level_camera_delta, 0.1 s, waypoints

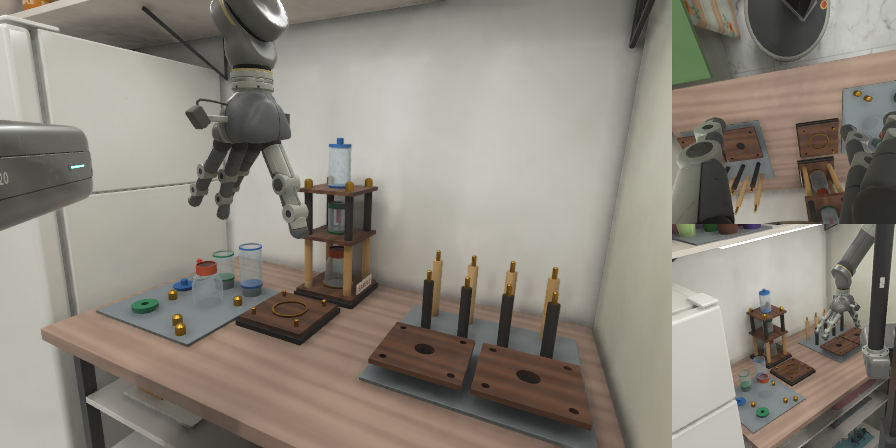R -119 109 558, 0 100 0, -76 0 65, 152, tips 0 -93 176, 30 125 157, 0 90 178, -30 125 157. Base. Camera 417, 0 21 98, 100 -2 0

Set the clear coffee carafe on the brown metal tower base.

R500500500500501501500t500500500i500500500m500500500r500500500 B500500534
